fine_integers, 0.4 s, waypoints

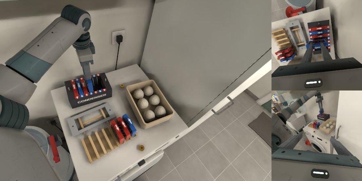R 363 -314 341, 23 87 -44, 85 -40 -34, 128. L 696 405 206, 4 2 -100, 91 41 5, 35. Base. Camera 241 261 701, 59 -14 -79, -4 -99 14
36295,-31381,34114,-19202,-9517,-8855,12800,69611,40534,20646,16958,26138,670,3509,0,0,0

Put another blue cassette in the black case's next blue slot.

36214,-31426,34125,-19192,-9531,-8864,12800,72390,41701,19472,17084,25964,988,2410,7,-9,-6
